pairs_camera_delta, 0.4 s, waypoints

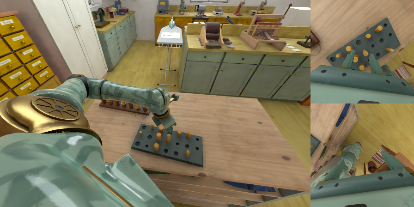R 444 257 86, -1 71 70, 70 50 -51, 110. L 58 107 577, 25 58 78, 50 61 -62, 42. Base. Camera 613, 0 -72 -70

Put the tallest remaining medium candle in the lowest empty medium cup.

R: position x=+0 y=+0 z=+0 | L: position x=+12 y=+27 z=+4 rotation rx=+0.2 ry=+0.3 rz=-0.6 | base forward=+0 left=+0 turn_left=+0.0
